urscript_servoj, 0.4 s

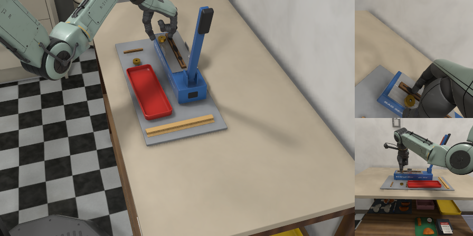R joints -43 21 89 -25 -84 43, 572 369 105, -2 0 -100, 100 -4 -2, 24, tips 20 27 148, 20 87 150, 8 53 89, -13 48 80. Torso joints 711. Camera 263 -754 838, 22 69 -69, 95 -31 -1
servoj([-0.7584, 0.3641, 1.5466, -0.4361, -1.4574, 0.7470])
rq_move(202)
set_thumb([0.020, 0.027, 0.148])
set_index([0.020, 0.087, 0.150])
set_middle([0.008, 0.053, 0.089])
set_ring([-0.013, 0.048, 0.080])
set_torso([0.711])

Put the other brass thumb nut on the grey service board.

servoj([-0.7676, 0.3439, 1.5470, -0.4674, -1.4153, 0.7677])
rq_move(216)
set_thumb([0.020, 0.032, 0.148])
set_index([0.020, 0.081, 0.150])
set_middle([0.007, 0.053, 0.090])
